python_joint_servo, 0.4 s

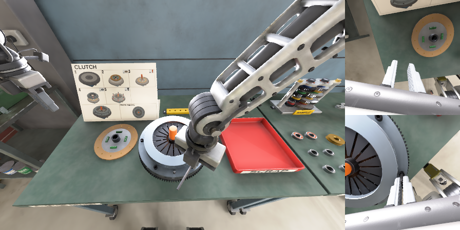R joints 137 6 -135 133 -66 36 130, 266 -62 137, 0 0 -100, -58 -81 0, 5. L joints 81 73 -66 95 -91 107 1, 419 420 232, -1 0 -100, -34 -94 1, 24. Torso joints 464. Base. Head 0 45. Camera 121 0 490, 71 0 -71, 0 -100 0
right.servo_j([2.387, 0.103, -2.359, 2.321, -1.151, 0.624, 2.271])
right.gripper.move(0.005)
left.servo_j([1.422, 1.271, -1.146, 1.651, -1.586, 1.861, 0.017])
left.gripper.move(0.024)
torso.move(0.464)
base.move(0.000, 0.000, 0.000)
head.move(0.001, 0.786)

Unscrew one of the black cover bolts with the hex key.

right.servo_j([2.268, 0.233, -2.272, 2.338, -1.300, 0.785, 1.424])
right.gripper.move(0.000)
left.servo_j([1.422, 1.271, -1.146, 1.651, -1.586, 1.861, 0.018])
